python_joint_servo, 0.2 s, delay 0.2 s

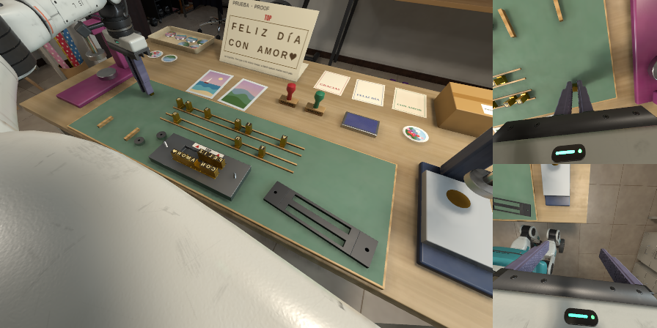R joints 169 70 -124 118 -49 115 -131, 270 -336 1039, 0 0 -100, 0 -100 0, 128. L joints 94 72 -94 49 -89 91 -23, 434 663 794, 0 0 -100, 1 100 0, 13. Torso joints 218. Base. Head 35 53. Camera 131 43 1178, 49 35 -80, 58 -82 0
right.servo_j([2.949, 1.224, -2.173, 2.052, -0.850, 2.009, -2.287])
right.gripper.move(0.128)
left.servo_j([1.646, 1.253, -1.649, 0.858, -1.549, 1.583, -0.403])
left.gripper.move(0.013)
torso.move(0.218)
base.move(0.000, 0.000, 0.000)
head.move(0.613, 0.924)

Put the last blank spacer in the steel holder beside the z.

left.servo_j([1.726, 1.245, -1.625, 0.850, -1.595, 1.674, -0.404])
left.gripper.move(0.008)
